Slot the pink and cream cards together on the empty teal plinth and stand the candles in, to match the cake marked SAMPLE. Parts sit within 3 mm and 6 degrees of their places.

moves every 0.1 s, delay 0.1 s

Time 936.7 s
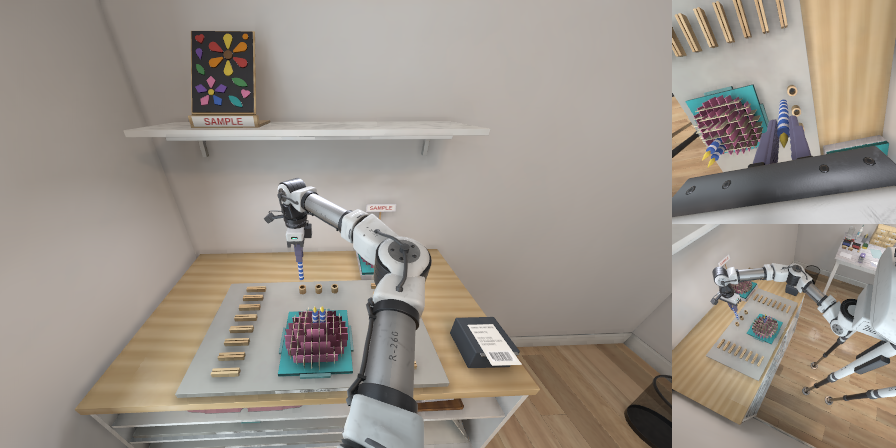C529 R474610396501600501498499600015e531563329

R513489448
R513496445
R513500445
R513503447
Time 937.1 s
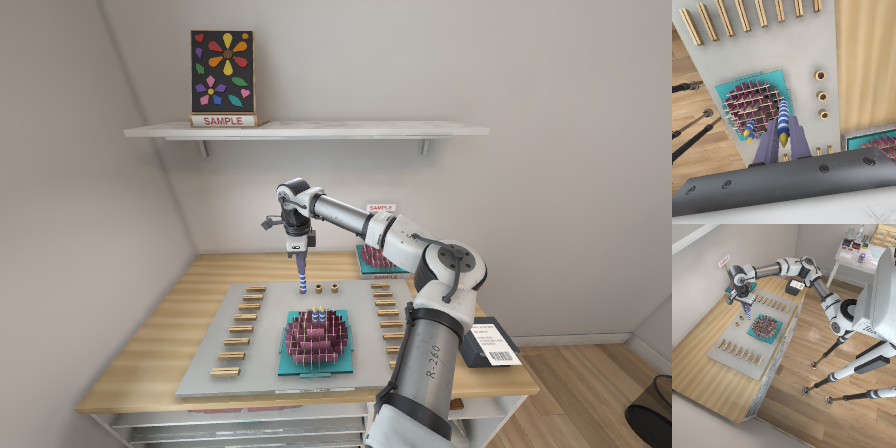C529 R479605374501600501497499600015e547559320

R512506452
R509508463
R505510479
R502509491
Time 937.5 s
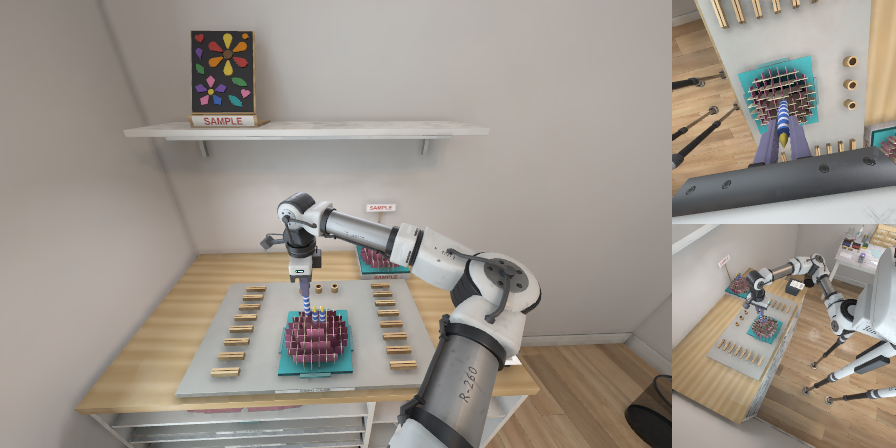C529 R483607357501600502498498600015e559559311

hold
R500501499499500500500
hold
hold
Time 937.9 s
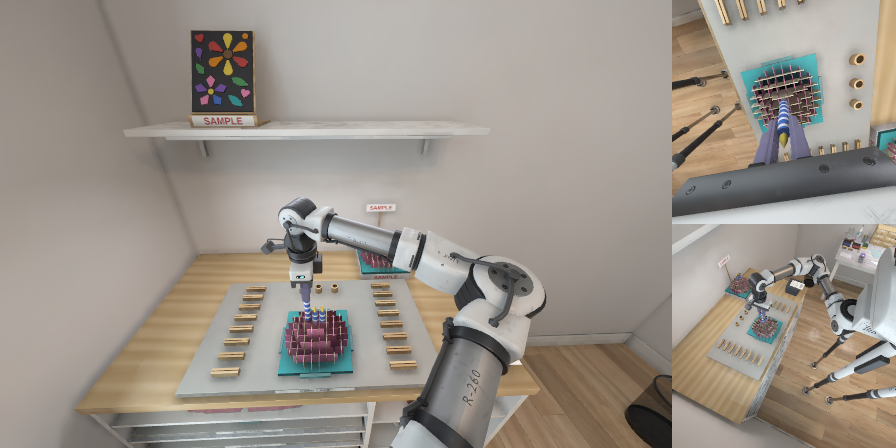C529 R484609355501600500498500600015e561560310

R500501500
R500502500
R500504500
R500505500
R500505500
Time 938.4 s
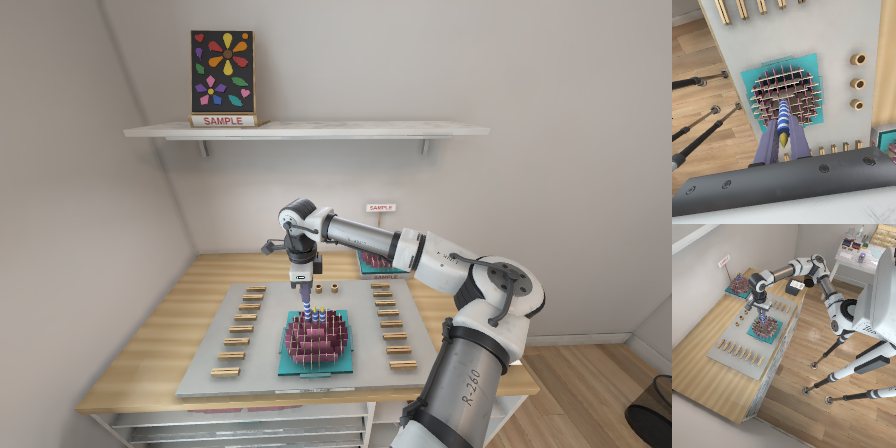C529 R484609355501600500498500600015e561560310

hold
hold
hold
R500505500
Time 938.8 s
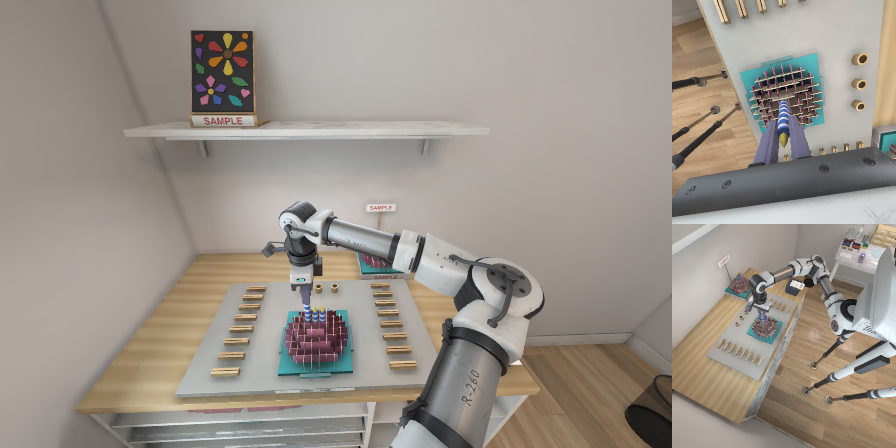C529 R484611355501600500498500600015e561561310

R500512500
R500521500
R501528500
R500532500
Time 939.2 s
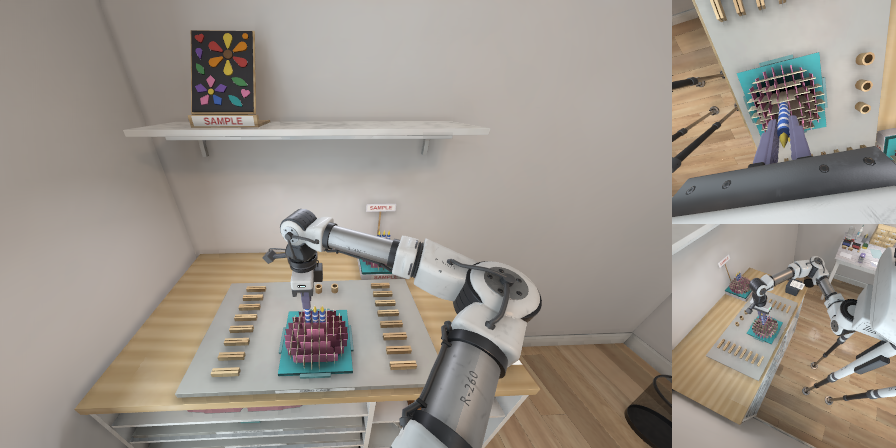C529 R484617355501600500498500600015e561563311

R500532500
R500525500
R500516500501500501500
R500508500
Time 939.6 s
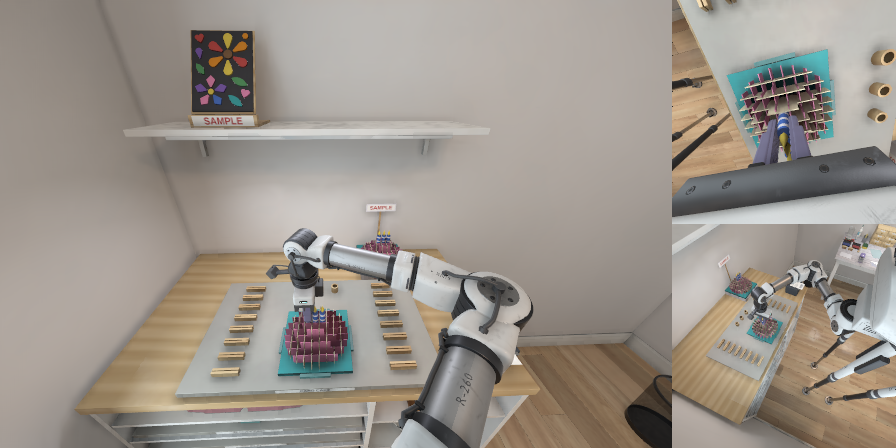C529 R484629355501600500498500600015e562569311

R500503499500500500500
hold
hold
R500500500500500500525
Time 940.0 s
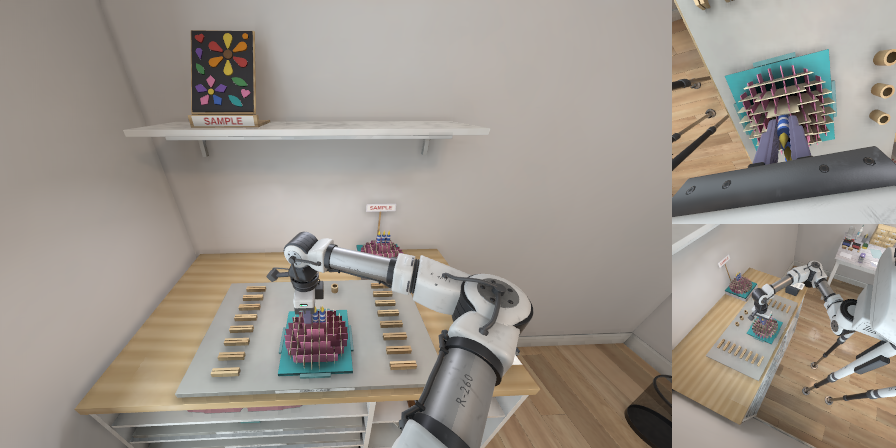C529 R484630355501600501498499600015e562570311

hold
hold
hold
hold
hold
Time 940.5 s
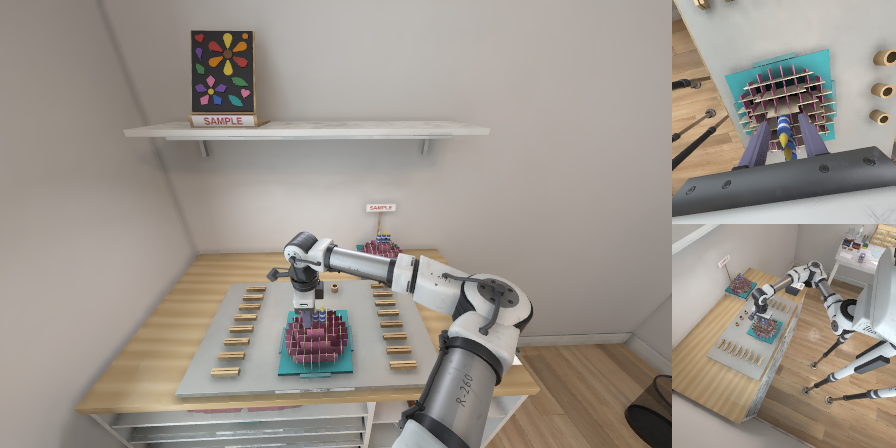C529 R484630355500600501498499600040e562570311

R500499500
R500494500
R500487500
R500474500
